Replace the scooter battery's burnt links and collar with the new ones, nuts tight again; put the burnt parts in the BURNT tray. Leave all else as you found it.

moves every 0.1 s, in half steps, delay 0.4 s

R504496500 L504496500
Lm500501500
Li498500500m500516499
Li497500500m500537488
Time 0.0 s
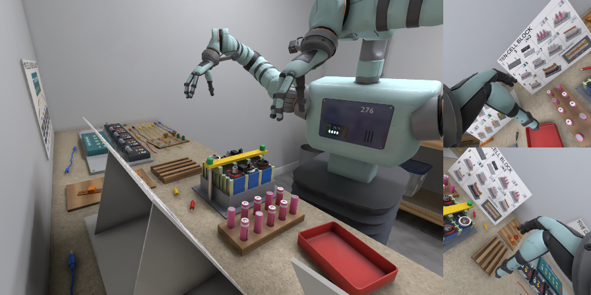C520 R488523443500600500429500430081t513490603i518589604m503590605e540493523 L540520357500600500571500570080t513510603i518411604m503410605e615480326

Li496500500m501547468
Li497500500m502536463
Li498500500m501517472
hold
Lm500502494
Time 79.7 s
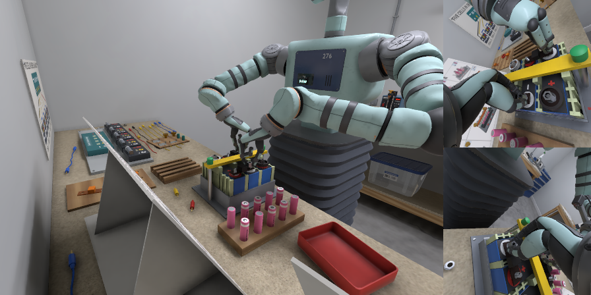C520 R523565424500600500599500485001t513529604i514550606m506537553e495523497 L527565395501600499599498483001t513471604i513450605m506463554e611528350

R500498502500610500500t500498500i500502500 L502496500500610500500t500502500i500498500
R500498502500612500500t500496500i499505500m500500501e505526584 L500496500502612500500t500502500e482466489
R502498502498612500500t500495500i499505500m500499504 L500496500502612500500
R502496502498612500500t500497500i499503499m500500504e512522560 L500496502502612500500
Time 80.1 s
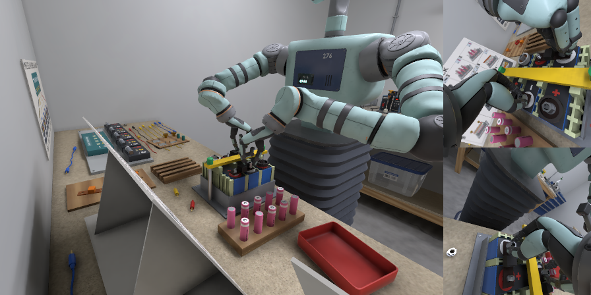C520 R523565424499600500600501497004t513527604i514551606m506537554e495522494 L527565395501600499600499496004t513472604i513448605m506463555e611530352

R502496504498612500500t500499500m500500504 L500496502502612500500t500501500
R502498502498612500500t500504500i500495500m500500505e525538515 L500496502502612500500t500498500i500501500m500501508
R502498502498612500500t500506500i500496500 L502496504500612500500t500496500i500503500
R504496502498604502500i500496500 L502496504498606500500
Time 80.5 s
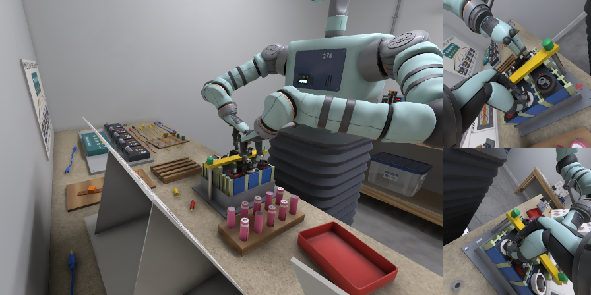C520 R523565424499600501564502423010t512524604i513555606m506537556e495526512 L527565395501600499563499423007t513474604i513446605m506463555e607522349

R504494500498564502500t500505500i500499500 L502496502498564500500t500501500i500504500
R502496500t500501499i500497499 L502496500i500504500
R502498500t500506498i501492498m500500499 Lt500497499i500503499
R502498500502494502500t501512496i502486496m500500497 L502498500498494498500t500490497i501508497m500500498
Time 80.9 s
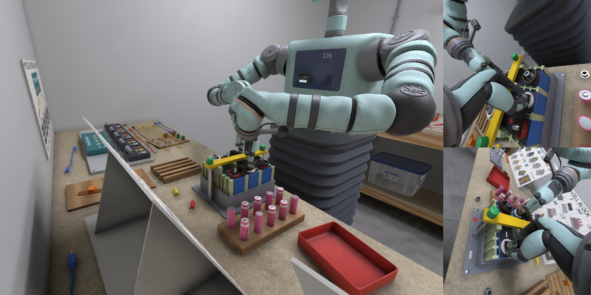C520 R523565425501600501483501401007t512525605i513554606m506536561e500534516 L527565395500600500483500402005t513473604i513447605m506464560e590518356

R502498500502454500500t502515495i503484495 L500498500500454500500t501484495i502513495m500500497
R502498500502408500500i503485494m500500497e469454533 L502498500500410500500t501487496i502511496
R502498502500390500500i503485494m500500497 L504496498500390500500t500493498i501506498m500500497
R502498502498388498500 L504496498500388502500t501491497i502508497m500500497e583524463
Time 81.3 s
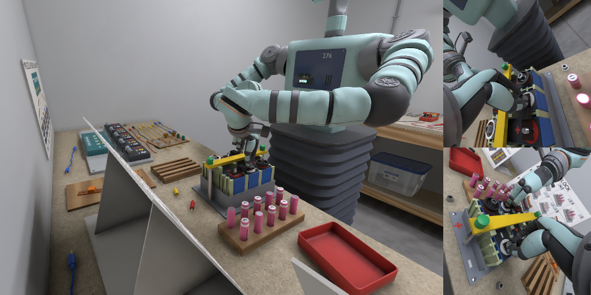C520 R523565425500600500456500410003t513529604i513552605m506537562e503538512 L527565395500600500456500410004t513473604i513450605m506464563e584516359

R502496500500388498500m500500497e477464473 L502498500500388502500t501490497i501510497
R502496500500388498500 L502498500500388502500t502488496i502512495m500500497
R502498500500386498500 L504496500500388502500t502487496i502513495e546510488
R502498500500386498500m500500498 L504498502500388502500t502486495i502514494m500500497
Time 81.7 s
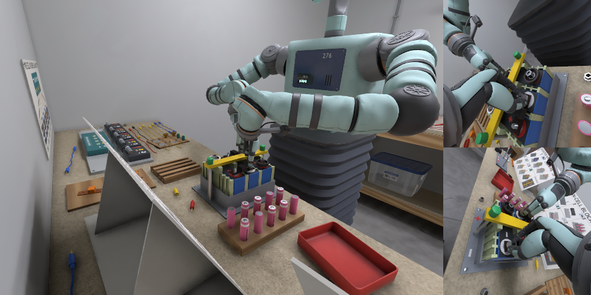C520 R522565425499600501512501401001t513530604i514550605m506537558e498530517 L527565395501600499512499401001t513471604i513450605m506464560e596519352

R504496502500388498500 L502498502500388502500
R504496502500396500500t502511496i501489496 L502496502500396502500t502490497i502511496e485544529
R502496502500436500500t500504499i500496499m500500501 L502496500498436502500t501496499i501503499m500500501
R502496502500488500500t500499500i500501500 L502496500498486500500t500501500i501499500
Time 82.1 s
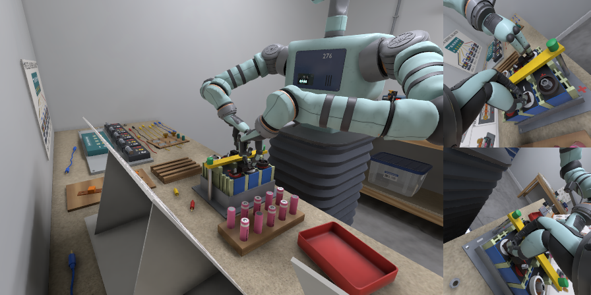C520 R522565424499600501583501445001t513530604i514550605m506537556e494523507 L527565395501600499583499444001t513470604i514450605m506464556e610522347

R502496504500548502500t500499500i500502500 L502498504498546498500i500498500
R502498504500592502500t500499500i500502500 L502498504498592498500t500501500i500498500
R502498504500610500500t500499500i500503500e499528588 L500498502500608500500t500502500i500498500
R500498502500614500500t500498499 L500496500502612500500e484468491
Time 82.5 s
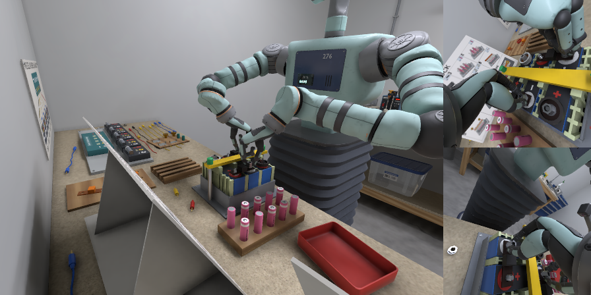C520 R523565424500600500599500512001t513529604i514550605m506537554e494519490 L527565395500600500599500511002t513471604i514450605m506464554e609529351

R500498502498614500500 L500496498502614500500i500499500
R502496502498612500500t500498500m500500501e510518560 L498496500502614500500
R502496502498612500500t500498500i499501500m500500504 L498496502502612500500t500501500m500500501
R502498502498612500500t500500501i498499500m499500507e523540515 L500496504502612500500t500499500i499501500m499500507
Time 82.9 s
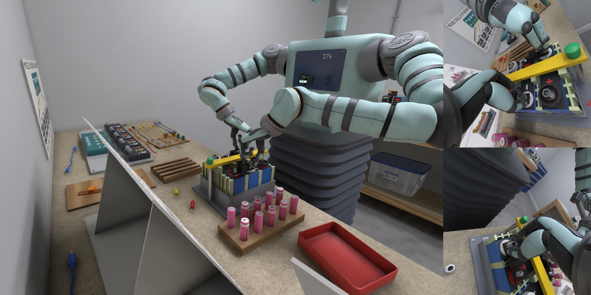C520 R523565424499600501590501457006t512527605i514553605m506537555e494522504 L527565395501600499590499456005t513473604i514446605m506464555e610522347

R504498502498612500500t500503500i499496500 L504496504500612498500t500496500i499503500
R504496502498606502500 L504496504500604498500
R504494500496564502500t500504500i500495500m500500501 L502496502500564500500t500501500i500504500
R502494500498520502500t500504501i500500499 Lt500502500i500504500
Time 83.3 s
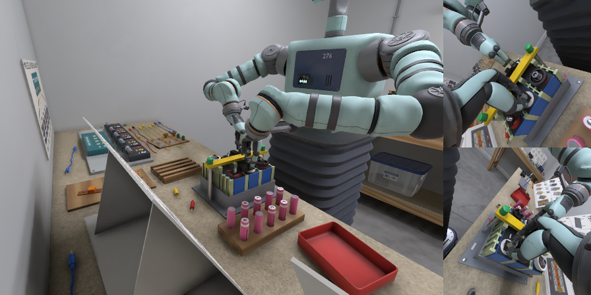C520 R522565425499600502526502403008t512525604i514555605m506537556e495526516 L527565395500600499525499403007t513474604i514446605m506464556e599519350

R504496502500504502500i500501500 L502498500i500502500
R504496500500494502500t501504498i501493498 L502498500498494500500t500494499i501504499m500500499
R502498500500452500500t501509496i502486496m500500497 L502498500498454500500t500487496i501509496m500500497
R500498500502410500500t502513494i503481493e473454535 L502498498498410500500t501482494i502514494
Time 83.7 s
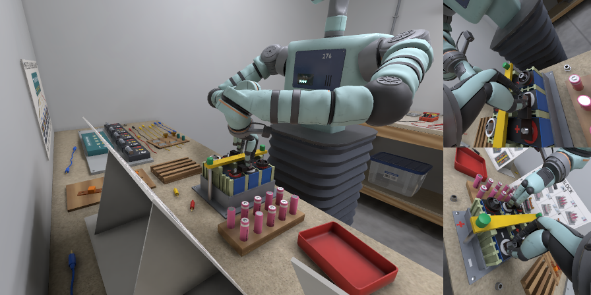C520 R522565425500600500458500409004t512527604i513552606m505537562e501535512 L527565395500600501457500410004t513472604i513448605m505464562e584515359

R502496500500392500500i503483494 L502498498500392500500t502486495i502512495m500500497
R502496502500386498500t501513495m500500497 L504498500500386502500t502485495i502513495m500500497
R500496502500386498500e479464473 L504496500500386502500t502486495
R500496500498388498500t500513495m500500497 L502496500500388502500m500500497e561508476
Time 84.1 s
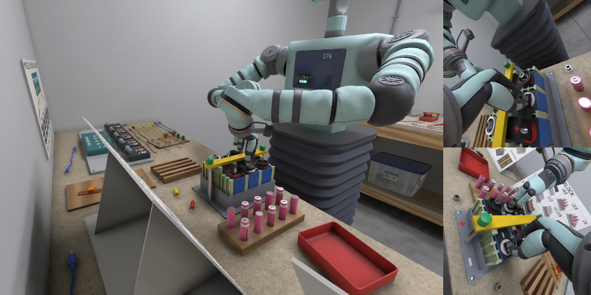C520 R523565425500600500471500404002t513529604i513551605m505537562e499533514 L527565395500600499470499405002t513472604i513450605m505464561e587516357

R502496500500388498500m500500497 L502498500500388502500
R502496500500386498500 L502498502500388502500
R502496500500386498500 L502496502500386502500m500500498e505538516
R504496502500396500500t501510497i502488496m500500498 L502496502500394504500t502490497i502511497
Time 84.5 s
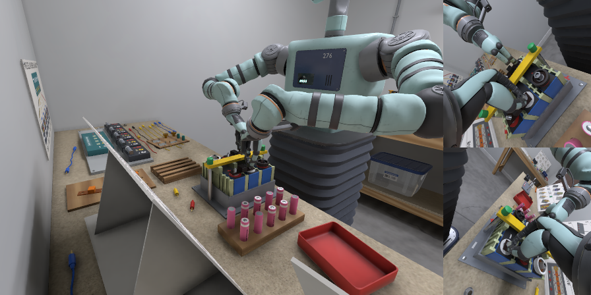C520 R523565425499600501552502415001t514530604i513550605m505537558e494523514 L527565395501600498552498414001t512470604i513450605m505463558e604518348

R502494502500438500500t500504499i500496499m500501500 L502496502500436504500t501496499i501504499m500500499
R502496502500490500500t500501500i500501500m500500501 L500496502498488502500t500501500i500499500m500500501
R502496504500546502500t500499500i500502500 L500498502498546500500i500498500
R500498504500590502500i500503500 L502498502500590498500t500501500
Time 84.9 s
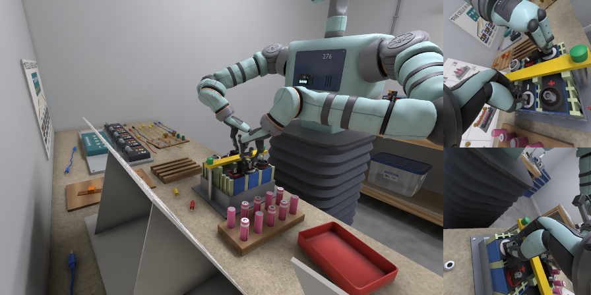C520 R523565424500600500599500485001t512529604i513549605m505537555e493519497 L527565395502600499599498484001t513470604i513450605m505463556e610523348

R500498502500608500500t500499499i500503500 L502498502500610498500t500502500i500497500
R500498502500614500500t500498500i499504500 L500496500500614500500e484466493
R500498502500614500500t500497500e505514574 L498494500502612500500
R502498502498612500500t501498500i500502500m500500501 L498494502502612500500
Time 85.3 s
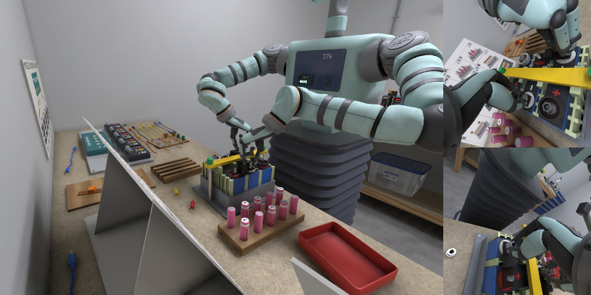C520 R523565424500600500600500497004t512527604i513551605m505537555e493518494 L527565395500600499600500496004t513472604i513448605m505463555e609524349

R502498502498612500500m500500502e513526538 L500496502502612500500t500502500m500500502
R502496502498612500500t500502501i500496500m500500507 L502496502502612500500t500498500i499501500m500500507
R504496502498612502500t500504501i500495500m500500506 L502496504502612500500t500496500i499504500
R504496502498604502500i500494500e531556467 L502496504500604500500i500504500
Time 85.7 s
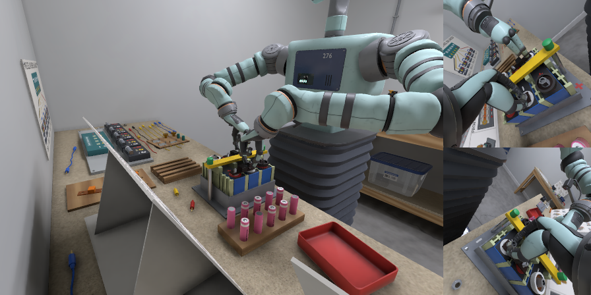C520 R522565424499600502564502423008t512525604i513555605m505537556e493521512 L527565395501600498563498423007t513474604i513445605m505463556e606517347

R502494502498564502500t500504500i500498500 L504496502498566500500t500501500i500504500
R502496502498524502500t500504498i501494498 Lt500499500i500503500
R504498502500504502500t501509496i502489496m500500497 Lt501494498i501505498m500500499
Rt502514494i503484493 Lt501487496i502511496m500500497
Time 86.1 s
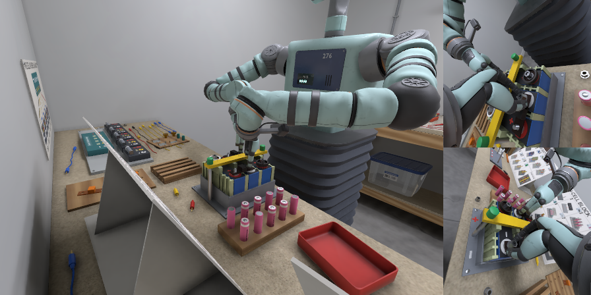C520 R523565425500600501483501401007t513526605i513554606m505536561e497528515 L527565395500600500483500401006t513473604i513446605m505464561e590515354

L502498502t502483494i503514494
R504496500500492500500t501514495m500500497 L502498502500492500500t501488496i501509497m500500497
R504496500502452500500i502486495 L502498502500452500500t501494499i500504499m500500497
R504498500502408500500m500500497 L502498500498410500500
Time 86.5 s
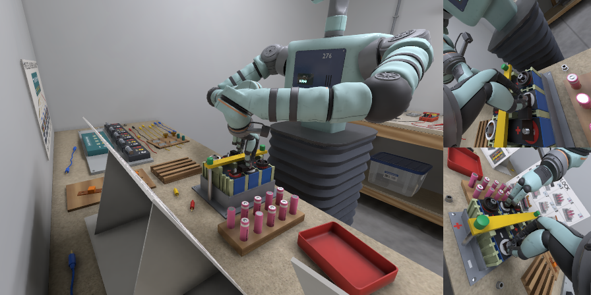C520 R523565425500600500455500410002t513529604i513551605m505537562e500534512 L527565395500600500455500411004t513473604i513450605m505463562e584513358

R504496500500390500500 L504498498500392500500t501493498m500500497
R502496500498388498500e474448501 L504498498500388502500t501491497i501506498
R500496500500388498500t502514495m500500498 L502498500500386502500t502490497i502508497m500500498
R500496498500388500500e490482450 L502498500500388502500t502489496i502511496m500500498e559500476
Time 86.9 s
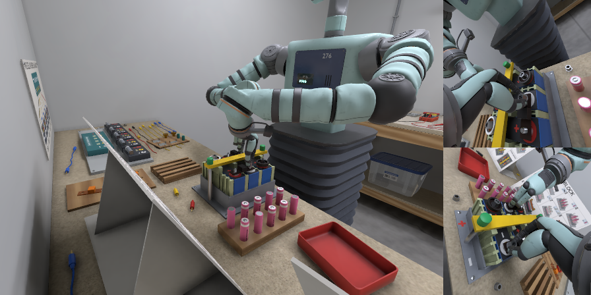C520 R523565425500600501470501404001t513530604i513550605m505537558e498531513 L527565395500600499470499405002t513472604i513450605m505463559e587514356

R502496500500388498500 L504498500500390502500t502488496i501512496m500500498
R504496502500386498500m500500498 L504498502500388502500t502487495i501513495m500500498
R504496502500386500500 L502498502500388502500t503486495i502514494m500499498
R504496502500394500500t501510497i502489496 L502498500500394502500t502490496i502511496e483548527
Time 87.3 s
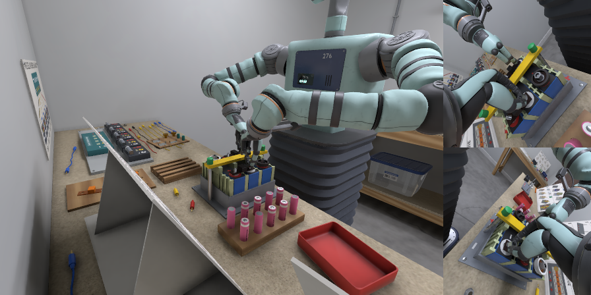C520 R523565425499600501543501410001t512530604i513550605m505537556e492519513 L527565395501600498543498410002t512471604i513449605m505463556e604516347

R504496502500436498500t501504499i501496499m500500501 L502496500500434502500t501497499i501503499m500500501
R504496502500488500500t500499500i500501500 L500496502498488502500t500501500i500499500
R504496504500546502500i500502500 L502498504498546500500t499501500i499498500
R502496504500592502500t499499500i499502500 L502500502498590498500t499501500i499497500
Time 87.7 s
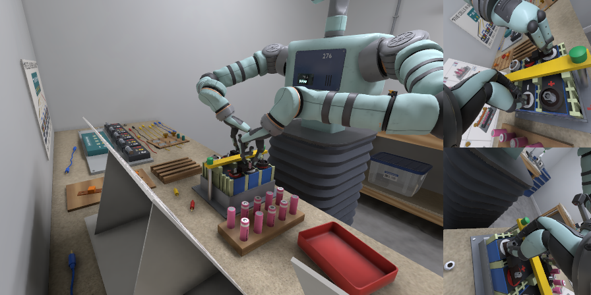C520 R523565424499600500599501484001t513530604i513550605m506537554e492517497 L527565395501600500599499483001t512470604i513450605m505463554e609519346

R500498502500608500500t500499500i500503500 L502498502498610498500t500502500i500497500
R500498502500612500500t501498499i500503500 L500496500500612500500
R500498504498614500500i500502500 L498496498502612500500t500502500i500499500e466488507
R502498502498612500500e506514558 L498496500502612500500t500502500m500500501
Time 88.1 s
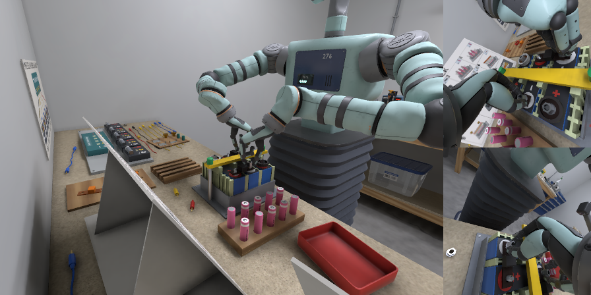C520 R523565424500600500600500505004t513527604i513551605m506537554e493516494 L527565395500600500600500504004t513472604i513449605m505463554e609521348

R504496502498612500500t500498500i500501500m500501503 L500494502502614500500t500502500m500501503
R504496502498612500500t500500501i500498500m500499508 L500496504502614500500t500498500i500501500m500501508
R504498502498612500500t500502501i500496500e526554489 L502496504500612498500t500496500i500503500
R502496502498604502500 L502496502500604498500
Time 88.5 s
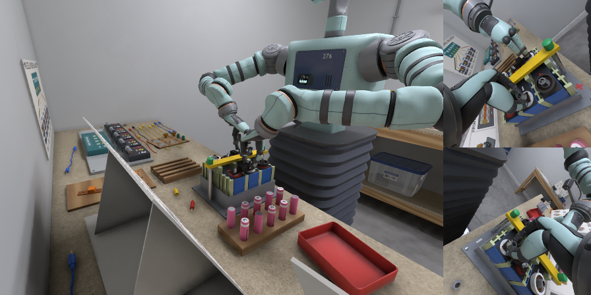C520 R523565425499600501564502423008t513526604i513554605m506537555e491518511 L527565395501600498564498423007t512474604i513445605m505463554e606514346

R502494500498564502500t500504500i500501500 L502496502500564500500t500501500i500504500
R502496500t500504500i500501500 L502498502t500502500i500504500
R504498500500504502500t500504500 Li500504500
R502498500500494502500t500501499i500496499m500500499 L502498500498494500500t500499500i500500499
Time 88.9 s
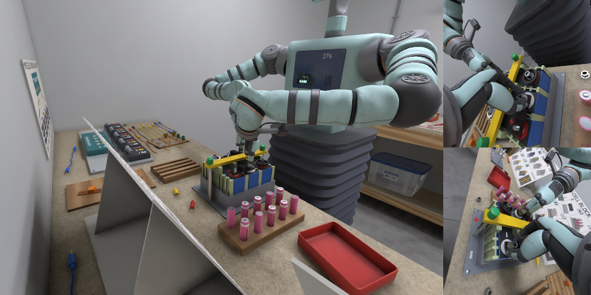C520 R523565425501600502484502401007t513525604i513554605m506536561e495526514 L527565395500600500483500401006t512474604i513446605m505464561e590514354

R502498500500452500500t500506498i501491498m500500498 L502498498498454500500t500493498i501505498m500500499
R500498502500410500500t501511496i502486496m500500497 L502498498498410500500t501487496i502510496m500500497
R502498500500392500500t501514495i503485494m500500497 L502496498500390500500t502484495i503514495
R502496500500388500500i503484494m500500497e478450497 L504496498500386502500t502486495i502513495m500500497
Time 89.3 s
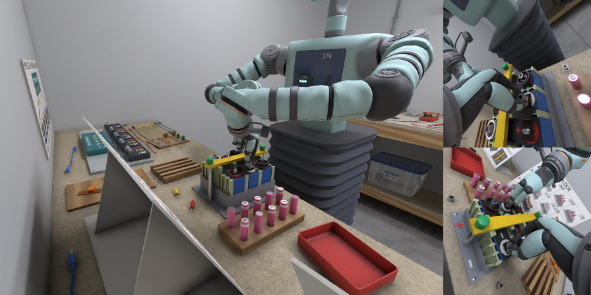C520 R523565425500600500457500410004t513528604i513553605m506536563e497530511 L527565396500600500456500410004t513474604i513450605m505464562e584512358

R502494500500386498500m500500497 L504498498500386502500m500500497
R502496500500388498500 L504498500500386502500i501514495
R502496500500388498500t501514495m500500497 L504496500500388502500t503488496m500500497
R502496500500386498500 L504496502502388502500e522520499
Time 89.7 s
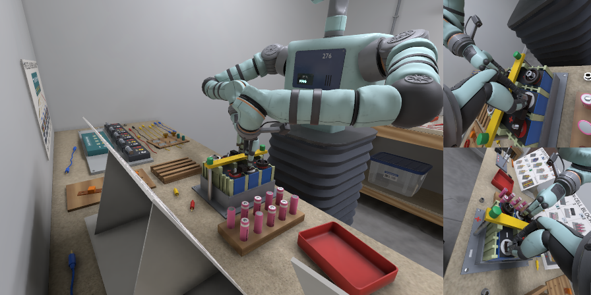C520 R523565425499600501512501401001t514530604i513551605m506536560e493521515 L527565395501600499511499401002t512471604i514450604m505464560e595514351

R504496500500388498500 L504498502502386502500
R504494500500396498500t501510496i501489496m500500499 L502496502500394504500t502491497i502511496m500500498
R504494500500438500500t500504499i500496499 L502496502498436504500t501497499i501504499m500499500
R504496500500488500500t499500500i500501500m500500501 L502496502498486502500t499500500i500499500m500500501
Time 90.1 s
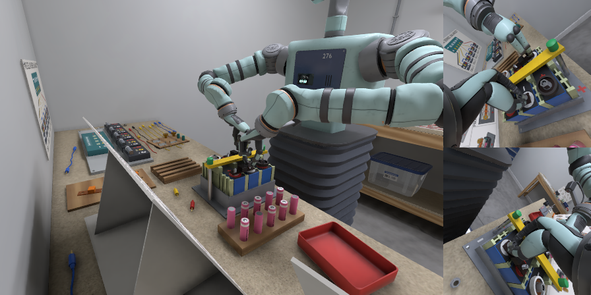C520 R523565425499600501583502445001t513530604i514550605m506536557e491515506 L527565395501600498583498444001t512470603i513450605m506463557e608512345

R504496502500546502500t499499500i500502500 L502498504500544500500t500501500i500498500
R502496502500592502500t499499500i500502500 L502498502500590498500t500501500i500498500
R502498502500608500500t500499499i500503500 L502496500500610500500t500502500i499498500
R500498504500610500500t500499499e497510582 L500496500502612500500e486466495
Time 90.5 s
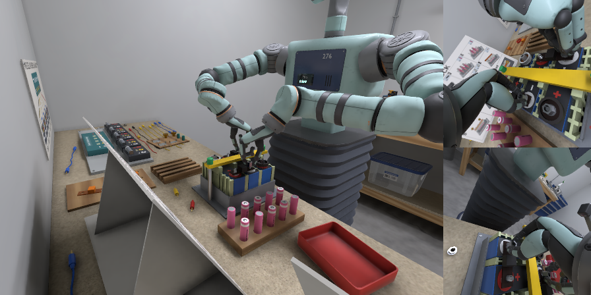C520 R523565424500600500599500511002t514529604i513550605m506536555e493513490 L527565395500600500599500510002t513471604i513450605m506463555e606520348

R500498504498612500500 L498496500502612500500i500499500
R502498502498612500500 L498494500502612502500
R504498502498610500500t500498500m500500502e509522534 L500496502502612500500t500501500m500500501
R504496502498610500500t500500501i499499500m499500506 L502496502502612500500t501499501i500502500m500500506
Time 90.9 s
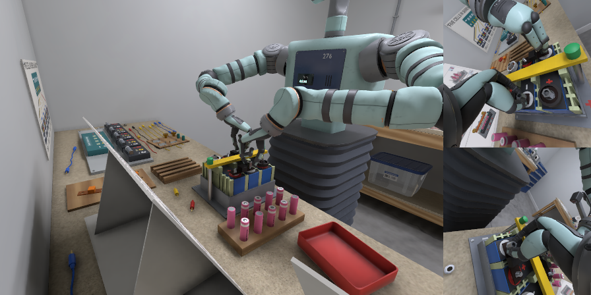C520 R523565424499600501590501457006t512526604i513553605m506536556e491515503 L528565395501600499590498456005t512473604i513446605m506463556e608513344

R504496502498612502500t500502501i499497500 L502496504502612500500t501497501i500505500
R504496502498604502500 L502496504500604500500
R502496500498564502500t500504500i500501500 L502496502498564500500t500501500i500505500
R500496500t500501500i500499500 Lt500495499i500503499
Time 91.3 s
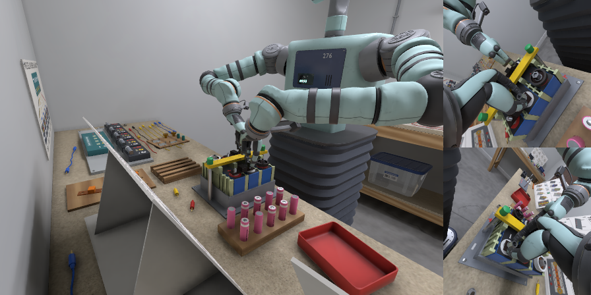C520 R523565425500600502527502404007t513526603i514554605m506536556e491517515 L527565395500600499526499403007t512474604i513445605m506463557e598512348

Rt501504499i501495499 Lt500490497i501509497m500500498
R502496500500494500500t501509497i502489497m500500498 L502496500498494500500i501508497m500500497
R504498500500454500500t502515494i503484494m500500497 L502496500500454500500t501489497i502509497
R504498502500410500500 L502498500500410500500m500500497
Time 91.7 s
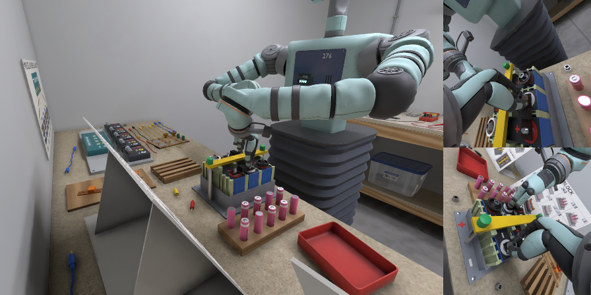C520 R523565425500600500459500409004t513528604i513553605m505536562e495527511 L527565395500600500457500410004t513473605i513449606m506463562e584511358

R504496502500392500500t501514495m500500497e477444521 L504498500498392500500t501489497i502510497m500500497
R502496500500388500500 L504496500500388502500t501487496i501511496
R500496498500388498500m500500497e487466472 L504496498500386502500t502486495i501513495m500500497
R500496498500390498500 L504498498500386502500t503484494i502514494
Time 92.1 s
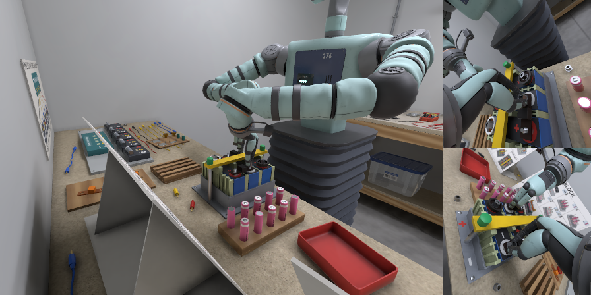C520 R523565425500600501472501404001t513530604i514551605m505536560e494524513 L527565395500600499470500405002t513471605i513450605m506463560e586511356

R502496500500390498500 L502498500500390502500i503516494m500500497
R504496502500390498500m500500498 L504496502500392502500
R504496502500390498500 L504496502500390502500m500500498e504540510
R504496502500394500500t502511496i501489496 L502496502500394504500t502488496i501513495
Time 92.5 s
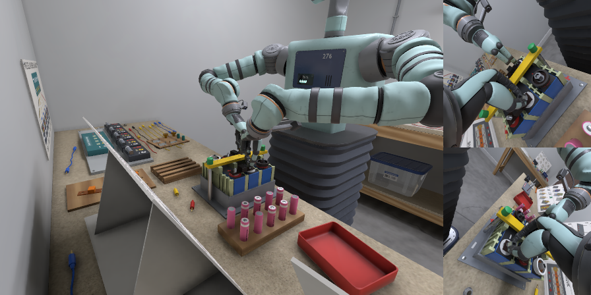C520 R523565425499600501553501415001t513530604i514550605m505537557e490514513 L527565395501600498552498415001t512470604i513450605m506463557e603511346

R506496502500432500500t501504499i500496499m500500501 L500496502498430504500t501496499i500505499m500499500
R504496502500484500500t500499500i500501500 L500496502498480502500t500501500i500499500m500500501
R504496502500542502500i500502500 L502498502498540498500i501498500
R502498504500588502500t499499500i500502500 L502498502500588498500t500501500i500498500
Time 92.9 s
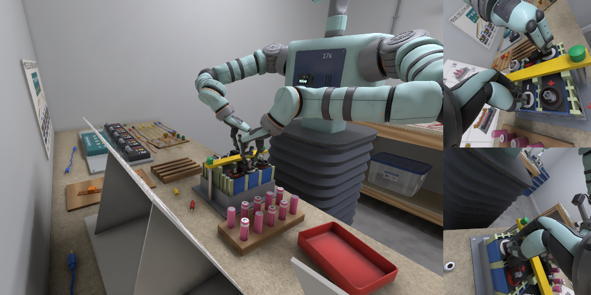C520 R523565424500600500599500483001t512530604i514550605m505537555e491513497 L527565395502600500598498482001t512470604i514449605m506463554e608513345

R500498504500604500500t500499499i500503500 L502496502500606500500t500502500i500498500
R500496502500606500500i500501500 L500496500500608500500t500504500i500497500
R502496502500610500500 L498496498502610500500i500497500
R502498504498612500500e500500558 L498496500502612500500
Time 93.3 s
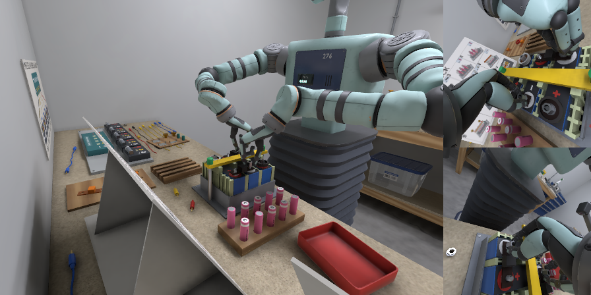C520 R523564424500600500600500498004t513527604i514551605m505537556e492513493 L527565395501600499600499498003t512472604i513448606m506463554e606515346

R502498502498610500500t500498500i500501500m500500502 L500494502502612500500t501502500i500500499m500500503
R504498502498610500500t500498501i498501500m500500507 L500496504502612500500t500498500i499503500m499500508
R504496502498610502500t500502501i499498500m500500506 L502496504502612500500t501495500i500505500
R504496502498608502500e523560471 L504496504500610500500t500495500
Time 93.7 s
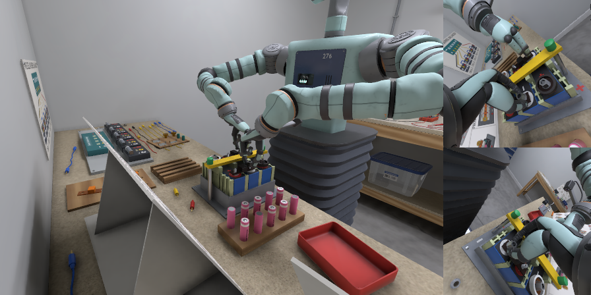C520 R523565424499600502567502426006t513526603i514553605m505537556e490512510 L527565395501600498567498426008t512474604i513444606m506463554e605508344

R504494502496574502500i500502500 L502496502498574500500t500497500i500506500m500500502
R502494502498530502500t500504500 L502496502498528498500i500503499
R504496500500506502500t500502500i500498500 Lt501493498i501506498m500500499
R504498500t501506498i501491498m500500499 Lt501487496i502511496m500500497
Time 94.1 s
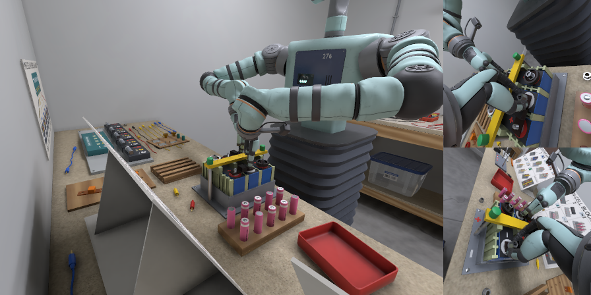C520 R523565425500600502500502400008t512525604i513554605m505536560e492518513 L527565395500600500498500400008t512475604i513445605m505464559e590510352

Rt501511496i502485496m500500497 Lt502485495i502511496
Rt501514495i502486495 L502498502500498500500t502484494i502513495m500500497
R502494500500492500500i502486495m500500497 L502496500500466500500m500500497
R502492500500480500500m500500497 L502494500498424502500t502484494i502514495
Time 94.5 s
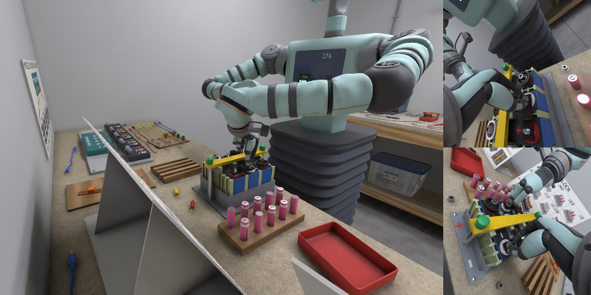C520 R523564425500600500457500410004t513529604i513555605m505537562e494524510 L527564395500600500455500411003t513473605i513450605m505463562e583509358

R502494500500448500500t501514495 L504494500498404502500t502484494m500500497
R504494500502412500500m500500497 L504492498500402502500
R502494502500394500500 L502492500500400502500i502515494m500500497
R500494500498390498500e484450495 L502494500500400502500
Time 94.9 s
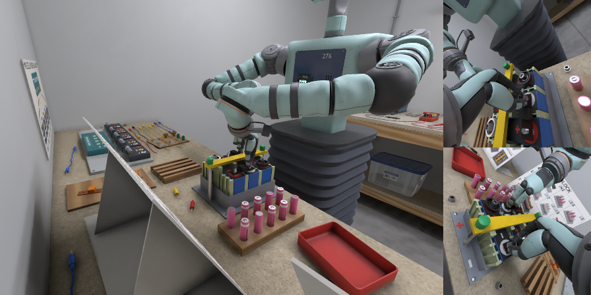C520 R523564425500600500459500409001t513530604i513551605m505537559e494524510 L527565395501600500465500406001t513471604i514451605m505463559e585509356

R500494500500390498500m500500498 L502494500502400502500
R502494500500392498500 L504496500502400502500m500499498
R502494498500390498500 L504496500500402502500
R504494500500388498500m500501498 L504496500498402500500
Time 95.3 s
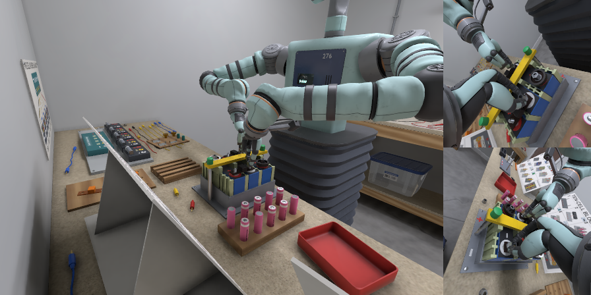C520 R523564425499600502506502400001t513530604i513550605m505537556e490515514 L527564395501600498529498404001t512470604i513450605m505463556e600509346

R506494500502390498500 L502496500500400502500
R506496500502392500500 L502496500498400502500
R504496500500426500500 L502496500498432502500
R504496502500470500500 L502496500498474502500
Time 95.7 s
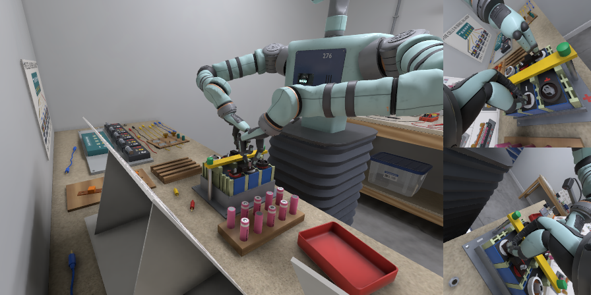C520 R523564424499600500584501446001t513530604i513551605m505537554e489511505 L527564395501600499592499460001t512470604i513450605m505462553e607506343

L502496502
hold
R502496502
R502492502 L502492502
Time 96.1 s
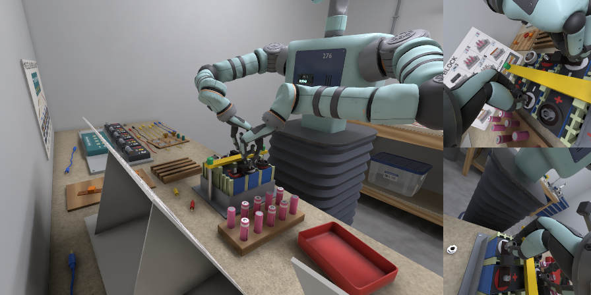C520 R523564424500600500599500516001t512530604i513551605m505538553e492510489 L527564395500600500597500525001t513470604i513450605m505462553e602513347

R502486502502502500500 L504486502
R498474508500514500500 L510474500500512500500
R493466518500530500500 L518466495498528500500
R485474533500544500500 L532472493500540500500
